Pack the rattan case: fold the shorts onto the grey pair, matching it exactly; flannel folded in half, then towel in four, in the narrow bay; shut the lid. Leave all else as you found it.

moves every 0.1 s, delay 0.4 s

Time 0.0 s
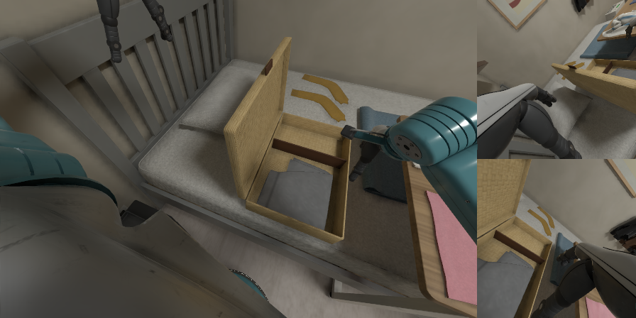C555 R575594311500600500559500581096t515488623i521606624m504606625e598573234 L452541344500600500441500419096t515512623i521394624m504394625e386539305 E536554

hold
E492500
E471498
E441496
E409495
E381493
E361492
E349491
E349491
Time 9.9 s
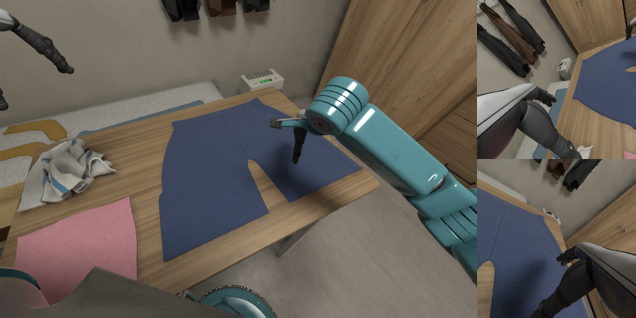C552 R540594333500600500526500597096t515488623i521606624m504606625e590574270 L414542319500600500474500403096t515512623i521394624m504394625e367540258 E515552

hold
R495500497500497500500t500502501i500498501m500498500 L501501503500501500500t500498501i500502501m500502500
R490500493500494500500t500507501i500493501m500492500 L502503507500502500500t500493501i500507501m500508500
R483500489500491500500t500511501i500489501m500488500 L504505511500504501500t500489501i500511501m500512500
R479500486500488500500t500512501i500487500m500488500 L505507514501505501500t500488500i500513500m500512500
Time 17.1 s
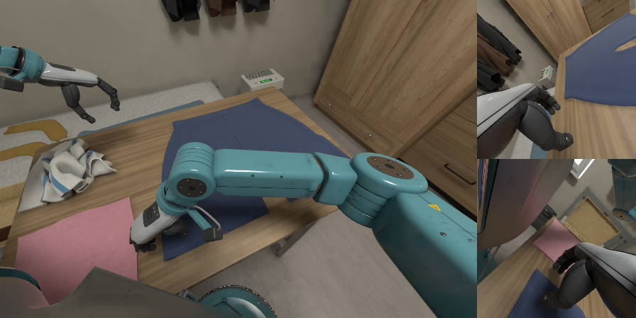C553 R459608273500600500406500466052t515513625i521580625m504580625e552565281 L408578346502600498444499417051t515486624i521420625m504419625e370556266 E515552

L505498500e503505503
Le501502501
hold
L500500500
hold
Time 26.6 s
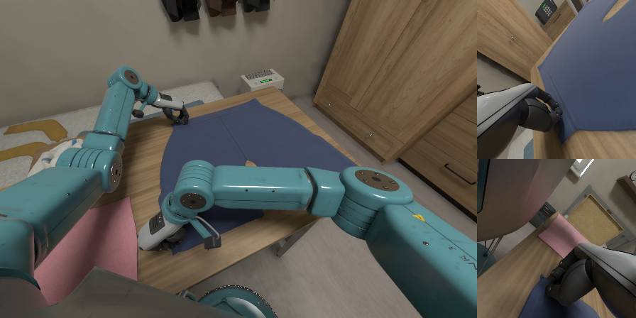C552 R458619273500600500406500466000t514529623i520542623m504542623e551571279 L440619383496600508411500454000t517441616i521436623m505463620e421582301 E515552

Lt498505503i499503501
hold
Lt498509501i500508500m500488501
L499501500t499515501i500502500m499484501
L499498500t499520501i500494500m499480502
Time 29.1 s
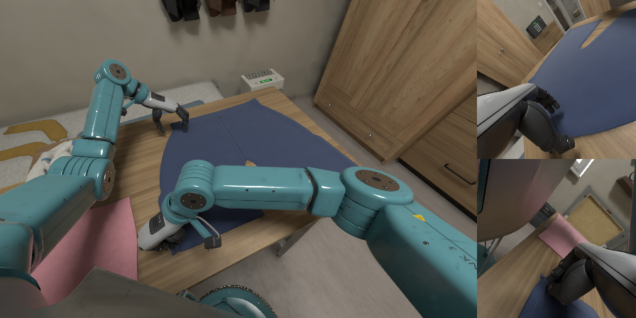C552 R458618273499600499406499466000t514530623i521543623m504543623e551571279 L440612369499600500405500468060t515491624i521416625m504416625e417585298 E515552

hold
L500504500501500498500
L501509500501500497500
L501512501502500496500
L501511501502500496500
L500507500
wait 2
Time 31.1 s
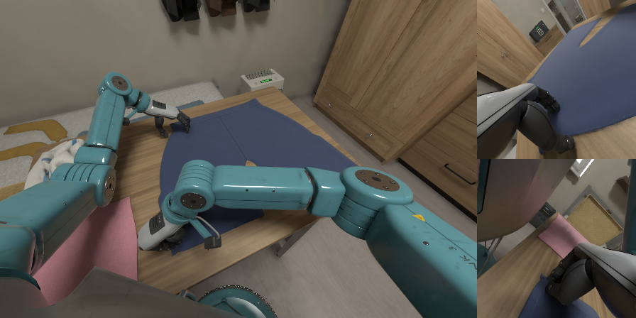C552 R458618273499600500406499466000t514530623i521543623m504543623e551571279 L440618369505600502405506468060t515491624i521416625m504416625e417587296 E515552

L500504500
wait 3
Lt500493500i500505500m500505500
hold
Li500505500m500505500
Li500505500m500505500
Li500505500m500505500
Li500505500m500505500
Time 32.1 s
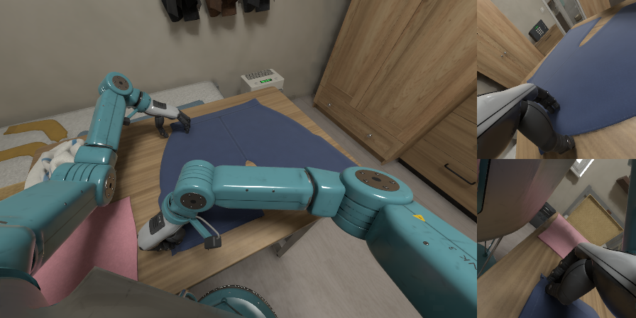C552 R458618273499600500406499466000t514530623i521543623m504543623e551571279 L440618369504600502405505468059t515491624i521416625m504417625e417587296 E515552

Lt500499500i500505500m500505500
Li500504500m500505500
Li500504500m500505500
Li500504500m500505500
Li500504500m500505500
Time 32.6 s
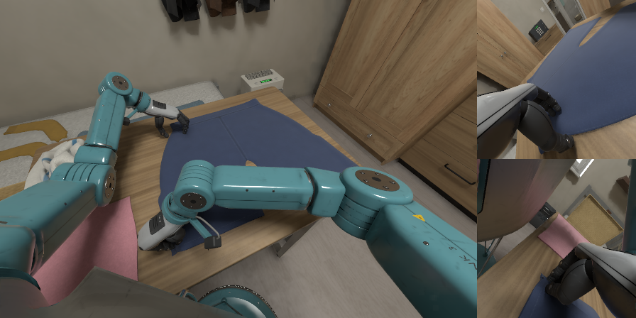C552 R458618273499600500406499466000t514530623i521543623m504543623e551571279 L440618369504600502405505468049t515489624i521425625m504425625e417587296 E515552

Li500504500m500505500
Li500504500m500505500
Li500504500m500505500
Li500504500m500506500
Li500504500m500506500
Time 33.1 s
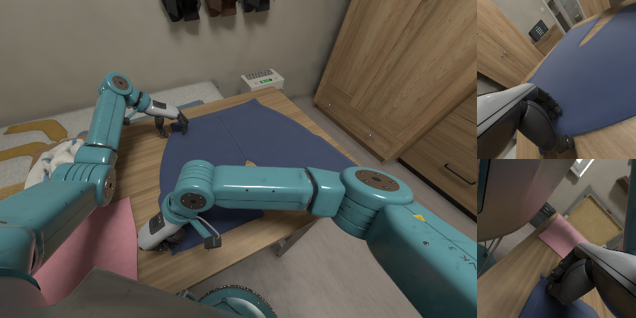C552 R458618273499600499406499466000t514530623i521543623m504543623e551571279 L440618369504600502405505468043t515490624i521431625m504432625e417587296 E515552

Li500505500m500506500
Li500505500m500506499
Li500505500m500506499
Li500505500m500506500
Li500505500m500505500
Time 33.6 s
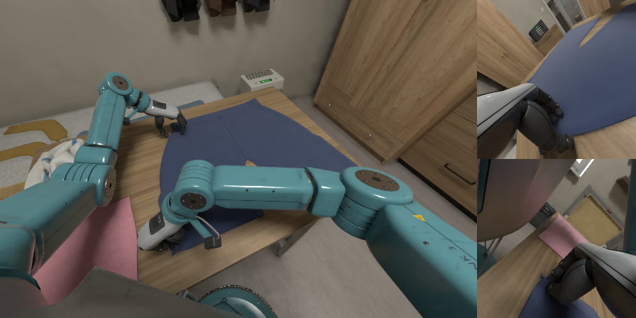C552 R458618273499600499406499466000t514530623i521543623m504543623e551571279 L440618369505600502405505468036t515490624i521437625m504440626e417587296 E515552

Li500506500m500505500
Li500506500m500506500
Li500506499
Li500507498
L499505500t501480498i499509496m501504497
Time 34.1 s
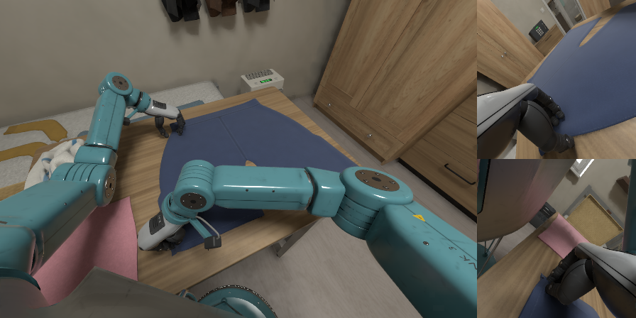C552 R458618273499600499406499466000t514530623i521543623m504543623e551571279 L440618369505600502405505468029t515490624i521444626m504448626e417587296 E515552

Lt502466494i498516493m501508495
Lt503455487i497521488m501513492
Lt503466488i498518490m501510495
Lt503471488i497518489m501506496
L500504500t503470488
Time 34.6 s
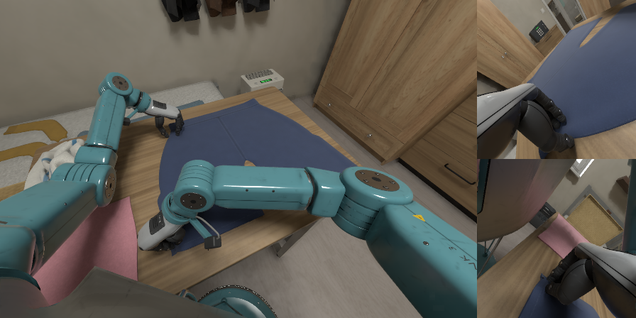C552 R458618273499600499406499466000t514530623i521543623m504543623e551571279 L441618369505600503405506468019t515488624i521453624m504453625e417587296 E515552

Lt503469487
Lt503469487m501505497
hold
Lt504472487
hold
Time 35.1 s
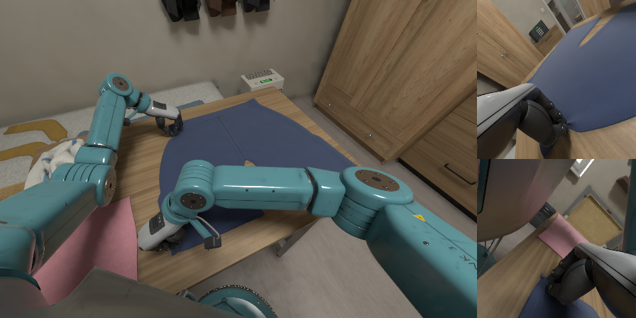C552 R458618273499600499406499466000t514530623i521543623m504543623e551571279 L440619369505600502405506468000t516469623i520459622m505460621e417587296 E515552

hold
R501498501 L501502500
R502495502 L502499501
R503491502 L503494501500499501500t506473488
R504487502 L503490501500499502500
R505484502500501500500 L504487502500499502500
R505482503 L504485503500499502500i497518489
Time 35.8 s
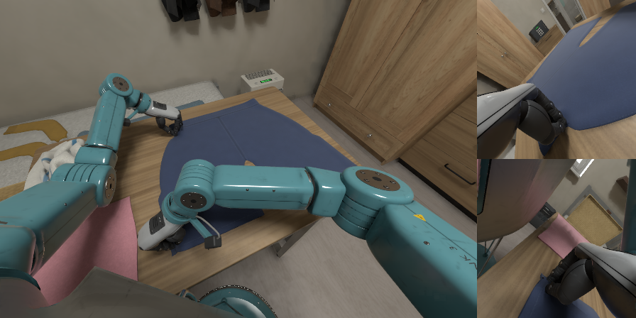C552 R458618273499600499406499466000t514530623i521543623m504543623e551571279 L441619369505600502405505468000t513464621i520459622m505462621e417588295 E515552

R505482503 L505485502501499502500
R503488502 L503490501
Li498515490m500501497
R500500500500500499500
Lt504475488i498515490m500501497
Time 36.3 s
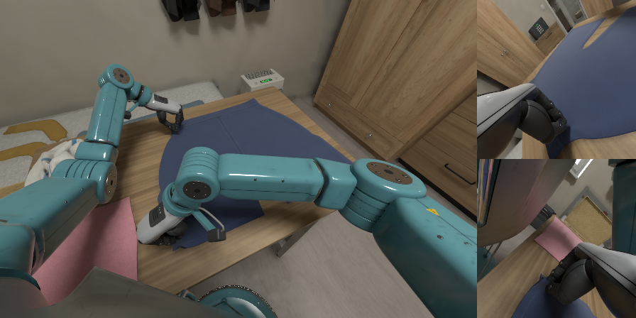C553 R460610274499600500405499467000t514530623i521543623m504543623e553568280 L442613370502600502406502467000t514463622i521458623m505461621e418586297 E515552

Lt503483492i499510494m499499500
R500500500 L500500500t502491496i500505497m498497501
Lt501496498i500502498m498495502
Lt500508501i502488503m498487504
L501501500t499525503i501468505m498470506
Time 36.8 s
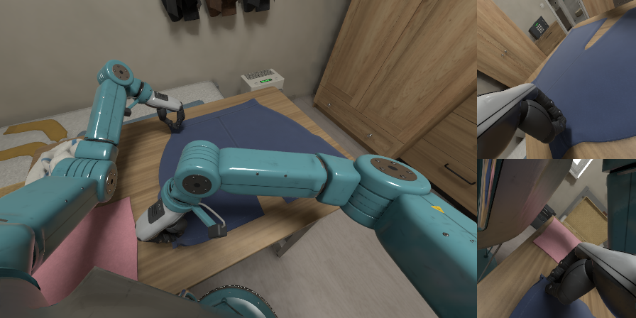C552 R461608275500600500406500467000t514530623i521543623m504543623e554566281 L443611370501600503406502466000t514462622i521456623m506458621e418586297 E515552

L502502499t500534503i502458504m499459503
L502504499t500528501i500469500m501469500
L502504499499501500500i499482498m501481498
L502504499t500505500m501493499
L502503500i499497499
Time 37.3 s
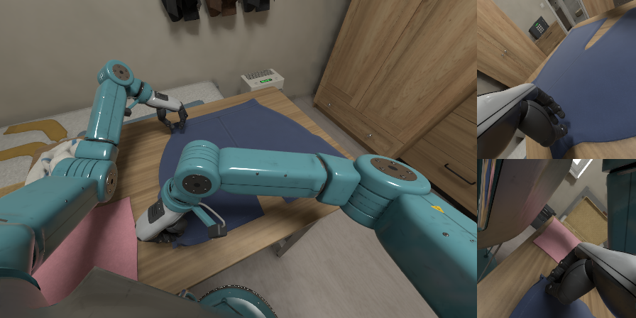C552 R461608275500600500406500467000t514530623i521543623m504543623e554566281 L443611370501600503406502466025t514476623i523435627m502436627e418586297 E515552

L502504499499500500500
L503504499
L503504499499501500500t501499500
L502503500i499501500m501500500
L502502500t501499500
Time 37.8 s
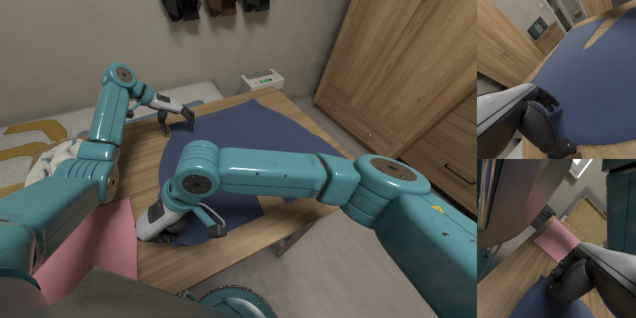C552 R461608275500600500406500467000t514530623i521543623m504543623e554566281 L444613370501600502406502467072t514497624i522410626m504410626e418586297 E515552

L501502500
L501502499
hold
hold
hold
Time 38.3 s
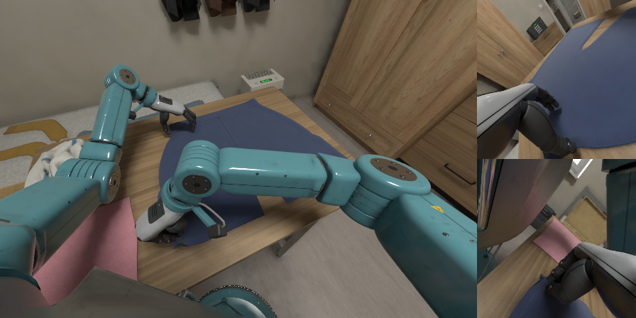C552 R461608275500600500406500467000t514530623i521543623m504543623e554566281 L445615369501600501405501468071t515496624i521410626m504410626e419586297 E515552

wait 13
L500502500
L500504500
L500505500
L500504500
L500504500
L500504500
L500504500
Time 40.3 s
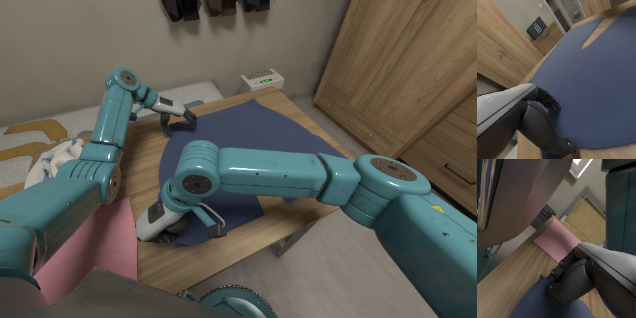C552 R461608275500600500406500467000t514530623i521543623m504543623e554566281 L446616369501600501405501468071t515496624i521411626m505410626e419587297 E515552

L500504500
L500504500
L500505500
Lm499501500
Lt500499500
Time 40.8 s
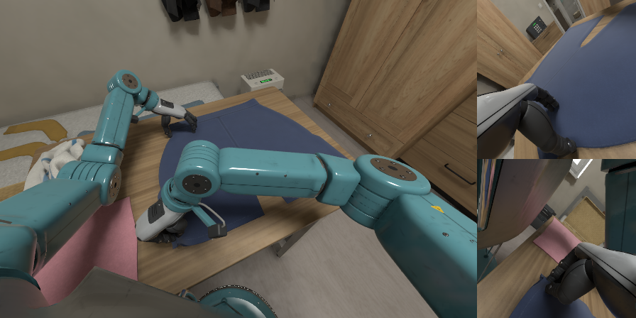C552 R461608275500600500406500467000t514530623i521543623m504543623e554566281 L446618369501600501405501468071t515496624i521411626m505410626e419587296 E515552

hold
Li501500500
Lt500498500
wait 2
Lt500494500i500503499m500504500
Lt500493500i500504500m500505500
Li500505500
Lt500494500i500506500m500505500
Lt500494500m500505500
Lt500494500i500505500m500505500
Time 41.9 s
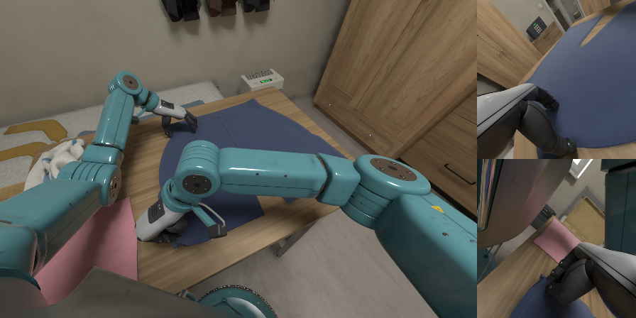C552 R461608275500600500406500467000t514530623i521543623m504543623e553566281 L446619370502600501405502468069t515496624i521411625m504411625e419588297 E515552

Li500505500m500505500
Lt500495500i500505500
Lt500495500i500505500m500505500
Li500505500m500505500
L499505500t500495500i500505500
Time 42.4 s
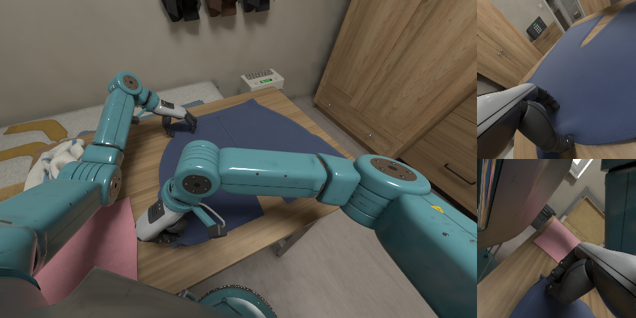C552 R461608275500600500406500467000t514530623i521543623m504543623e553566281 L446619370502600501405502468056t515488624i521417625m504417625e419588297 E515552

Li500505500m500505500
Li500505500
Lt500496500i500505500m500505500
L499504499t500496500i500505500m500505500
Lt500496500i500505500m500505500
Lt500496500i500505500m500505500
L498505499t500496500i500505500m500505500
Lt500496500i500505500m500505500
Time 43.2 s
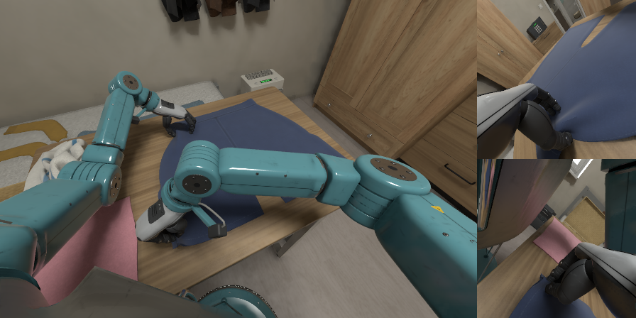C552 R461608275500600500406500467000t514530623i521543623m504543623e553566281 L446619370502600501405502468045t515484624i521423625m504423625e419588297 E515552

Lt500496500i500506500m500505500
Lt500496500i500506500m500505500
Lt500496500i500506500m500505500
L498505500t499496500i500507500m500506500
L498505500499500501500t499496500i500507500m500506500
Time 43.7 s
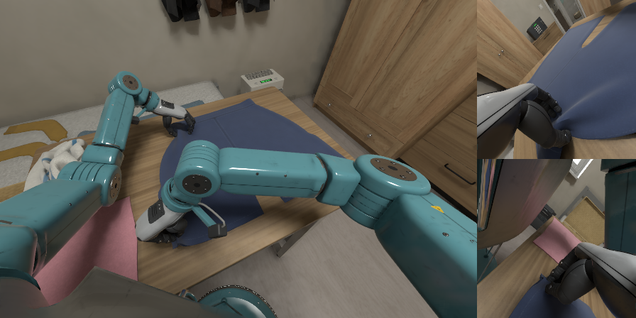C552 R461608275500600500406500467000t514530623i521543623m504543623e553566281 L446619370502600501405502468037t515480624i521428626m504428625e419588296 E515552

Lt499496500i500508499m500506499
L498505499t500495500i500508499m500506499
Lt500495500i500506499m500506499
Lt500495500i500502500m500505500
Lt500495500m500505500
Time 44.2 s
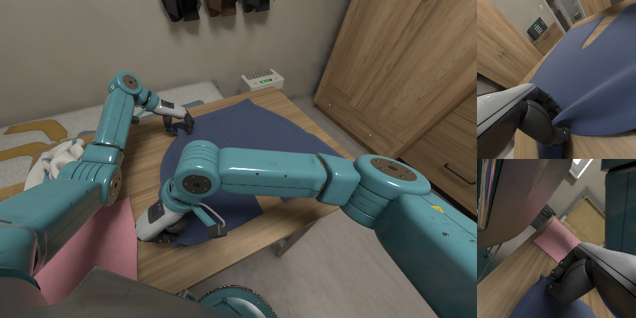C552 R461608275500600500406500467000t514530623i521543623m504543624e553566281 L446618370503600501405503468026t515475624i521434626m504434626e419588297 E515552

Lt499495500m500505500
Lt499494500m500505500
Lt499494500m500505500
Lt500494500m500506500
Lt500493499m500501499
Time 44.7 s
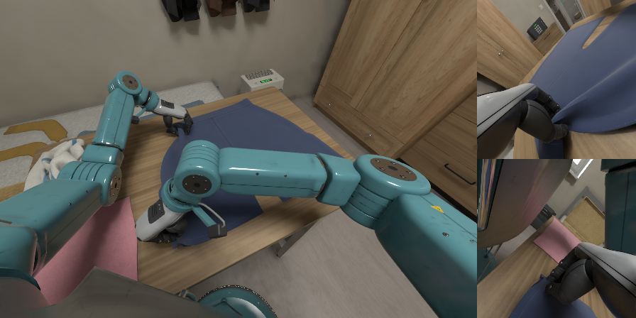C552 R461608275500600500406500467000t514530623i521543623m504543624e553566281 L446618370502600501405503468014t516469625i521438626m505441625e419588297 E515552

Lt500492499
L498505500t500488496i499507498m500505498
Lt502475490i499517494m500511496
L499504500t504465481i499525489m500515493
Lt503466481i499524489m501515493
hold
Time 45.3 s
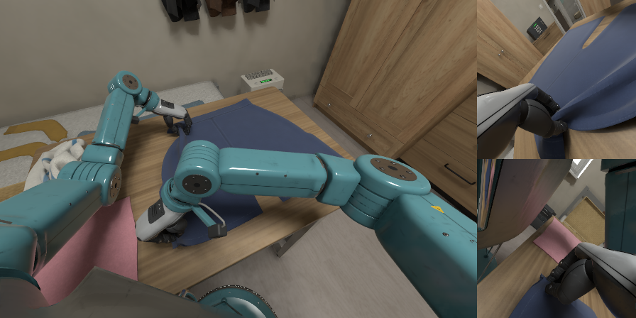C552 R461608275500600500406500467000t514530623i521543623m504543624e553566281 L446618370502600501405502468008t516464625i521438626m504443626e419588297 E515552

L498505500
L499505499
hold
hold
hold
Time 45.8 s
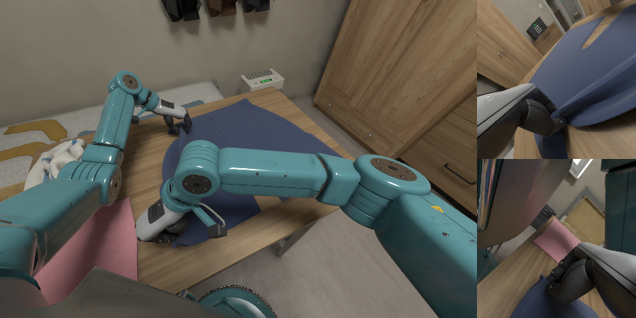C552 R461608275500600500406500467000t514530623i521543623m504543624e553566281 L446618370502600501405502468000t518458624i518441625m506446625e419587297 E515552

R502496501 L500503499
R504491502 L500500500
R506485504 L501497500
R508480506e508483506 L502493501499499501500m498514493
R511476507e512470508 L504489502
R513474508e514464508 L504487503500499500500
R514473508e515467505 L504486503500498500500
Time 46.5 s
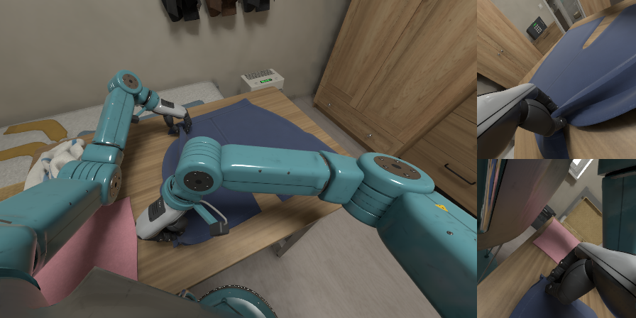C552 R462606275500600500406500467000t514530623i521543623m504543624e554565281 L446618370502600501405502468000t519458624i519441625m507446626e419587297 E515552

R515473509e515469504 L505487503
R516473509e515470502 L506487503499499501500
R516474509500499500500e515471500 L505488503499499501500
R517475510e516476498 L505488504
R517476510 L505489503500498500500
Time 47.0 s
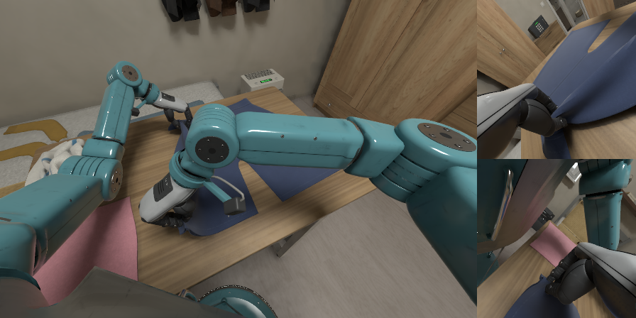C552 R468593279500600500405500467000t514530623i521543623m504543624e560552284 L448612371501600500406501466000t519458624i519441625m506446626e420586298 E515552

R518476511 L506489504500498501500
R519477511500501500500 L506490504500497502500
R520478511 L507490504501497502500
R521478512499501501500 L507490504501497502500
R521478513 L507490505501497502500
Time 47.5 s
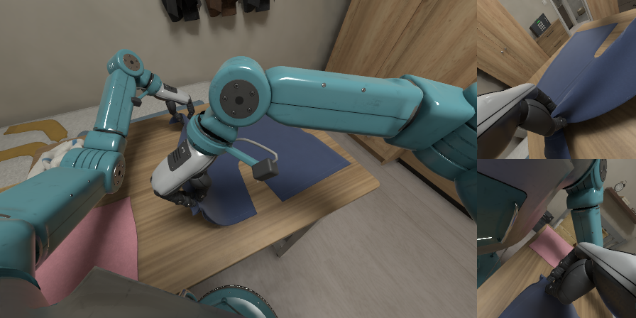C552 R477580284500600500406500467000t514530623i521543623m504543624e568539284 L451606372500600499407500464000t519458624i519441625m506446626e422582301 E515552

R522480513499501501500 L506491505501497502500
R522481512 L507491505501497502500
R522482512500501501500 L507492505501497502500
R521483512 L507493505501497502500
R518486511500501500500e511492495 L506494504501498501500
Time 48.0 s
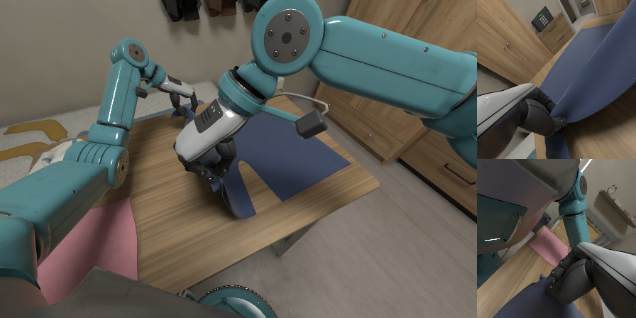C553 R487568290498600499405498468000t514530623i521543623m504543624e576535282 L454601375496600500409496459000t519458624i519441625m506446626e425580303 E515552

R514490508 L504496503501499501500
R510493505499501500500 L502498502
L501499502500499500500
R501499501500500500500 L500500501500499500500
hold
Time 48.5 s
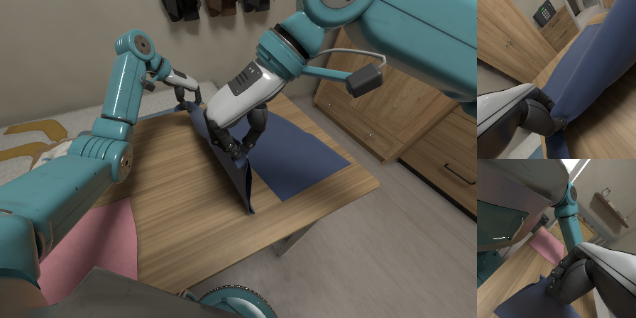C553 R498559296497600499405497469000t514530623i521543623m504543624e583533280 L457597377493600502411495455000t519458624i519441625m506446626e427578305 E515552

hold
hold
L500500500
hold
hold
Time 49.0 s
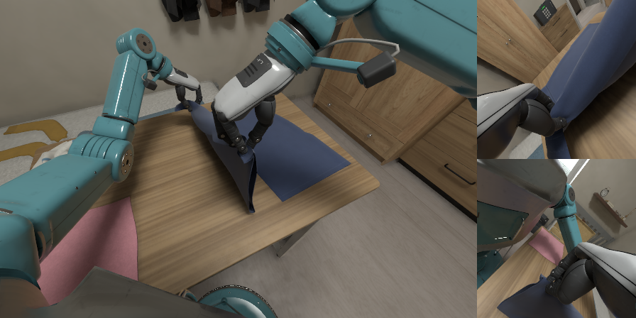C552 R500558297497600498405496470000t514531623i521543623m504543624e585532279 L458597378493600502411494454000t519458624i519441625m506446626e428577306 E515552

hold
hold
hold
hold
hold
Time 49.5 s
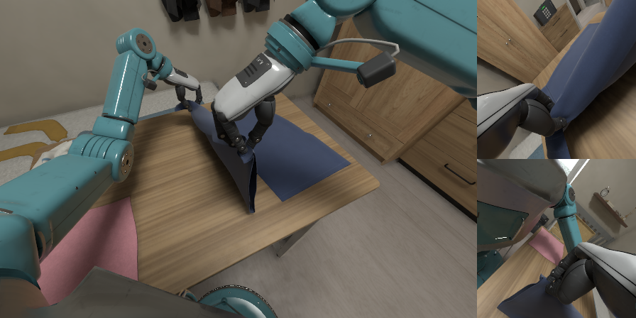C552 R500558297497600499405496470000t514531623i521543623m504543624e584532279 L458597378493600502411494454000t519458624i519441625m506446626e428577306 E515552

hold
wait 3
B501499500
B506492500
B515481500
B525470500
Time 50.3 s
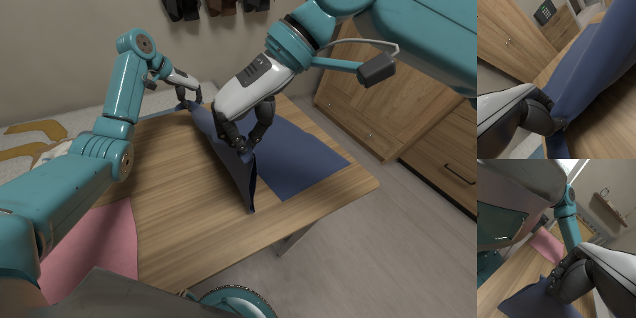C552 R500558297497600499405496470000t514531623i521543623m504543624e584532279 L458597378493600502411494454000t519458624i519441625m506446626e428577306 E515552

B532462500
B535457500
B535458500
B531463500
B523472500
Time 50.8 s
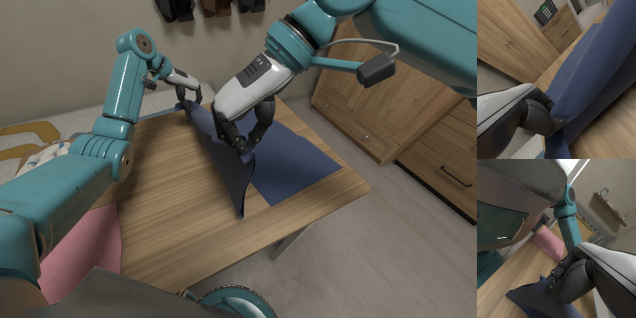C552 R500558297497600499405497470000t514531623i521543623m504543624e582532278 L458597378493600502411494454000t519458624i519441625m506446626e425577305 E515552

B513484500
hold
hold
hold
hold
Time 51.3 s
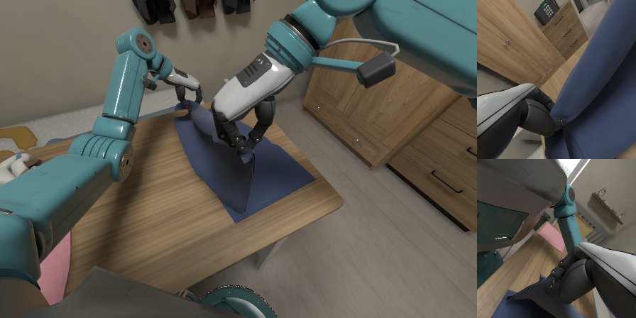C553 R500558297496600498405496470000t514531623i521543623m504543624e583532278 L457597377492600502411494454000t519458624i519441625m506446626e426577305 E515552

hold
hold
hold
R500500500
hold
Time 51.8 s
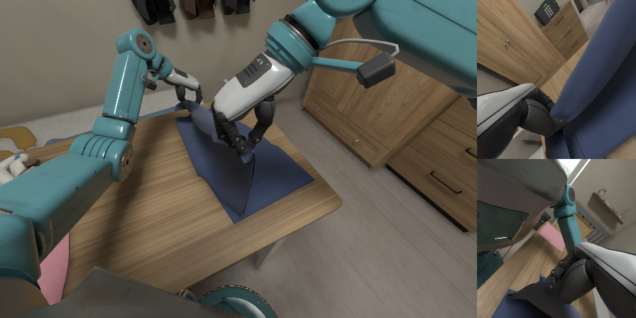C553 R500558297497600498405496470000t514531623i521543623m504543624e584532279 L458597378492600502411494454000t519458624i519441625m506446626e428577306 E515552

hold
hold
hold
hold
hold
